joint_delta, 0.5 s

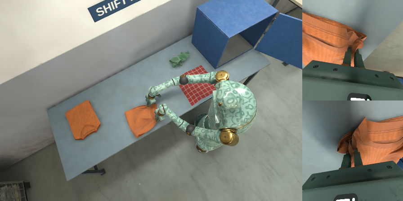R joints 84 12 -68 40 96 -73 9, 728 -110 23, 31 33 -89, -57 81 10, 10. L joints 60 -14 -32 63 36 -125 108, 636 39 28, 35 23 -91, -55 84 0, 10. Torso joints 244. Base. Camera 495 468 1547, 12 -38 -92, -99 -6 -11

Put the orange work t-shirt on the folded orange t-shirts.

R509511497532498483530496 L515498505505521471512496 T499 B500500500
